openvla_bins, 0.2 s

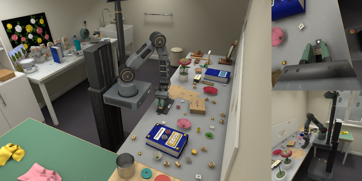R 185 110 1359, -22 95 -23, -87 -8 49, 25. Base. Camera 1677, -5 -85 -53

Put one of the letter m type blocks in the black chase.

129 131 130 128 128 128 52 128 128 128
